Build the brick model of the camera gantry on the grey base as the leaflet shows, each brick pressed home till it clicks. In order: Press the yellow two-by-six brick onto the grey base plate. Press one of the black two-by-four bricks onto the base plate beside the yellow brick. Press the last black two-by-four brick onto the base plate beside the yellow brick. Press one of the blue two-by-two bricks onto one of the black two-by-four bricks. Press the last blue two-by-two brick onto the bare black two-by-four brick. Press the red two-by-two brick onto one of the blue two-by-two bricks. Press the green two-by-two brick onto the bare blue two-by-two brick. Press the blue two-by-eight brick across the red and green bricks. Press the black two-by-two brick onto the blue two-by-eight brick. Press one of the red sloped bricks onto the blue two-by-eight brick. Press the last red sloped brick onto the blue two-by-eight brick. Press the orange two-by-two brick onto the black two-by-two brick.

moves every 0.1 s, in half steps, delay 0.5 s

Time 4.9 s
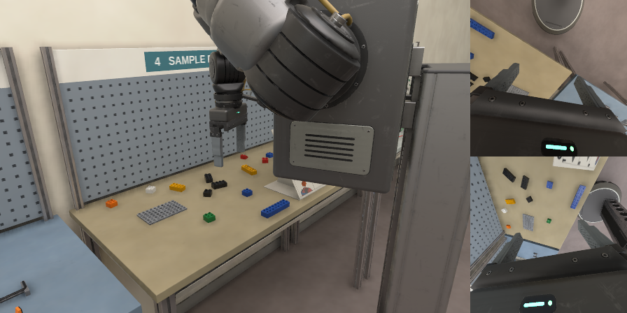C519 R524545535470595494591527469110e606481545 L494566434500600500455500411110e466451401

R486506491529432523500
R482514487526434524500
R475522479516448523500e496586505
R470530470497470516500e485582504
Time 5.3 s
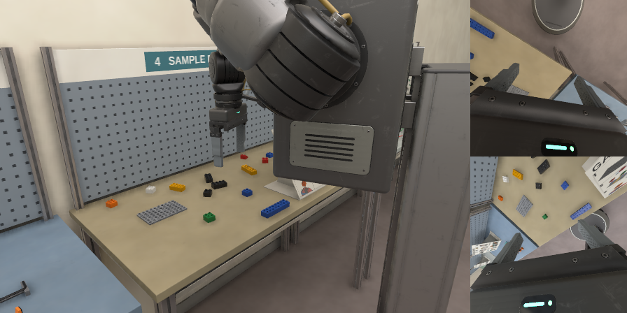C519 R522545534460591493589540522110e609489546 L494566434500600500455500411110e466451401

R466532464480490508500e475568506
R465532458471502499500e468552507
R461530452469506496500
R458526449470506494500e451538510
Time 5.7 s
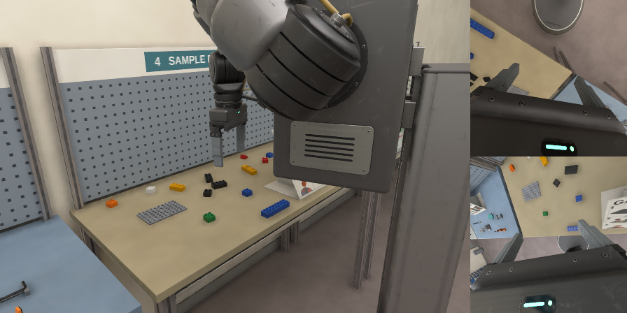C519 R519548532450586488560544566110e611503547 L494566434500600500455500411110e466451401

R456522448473504491500e444532511
R456518448476502490500e439524511
R457516446477500489500e435516511
R460512445480498486500e433508510
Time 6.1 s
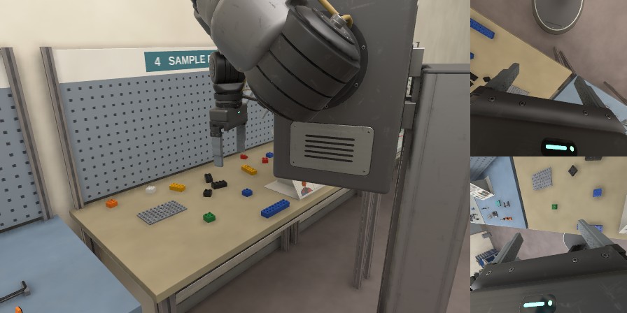C519 R512554524447581473553556563110e607517548 L494566435500600500455500411110e466451401

R462510446485496486500e429498510
R463508449487496485500e431490509
R468508451493496483500e429482508
R472504457495498482500e430474506
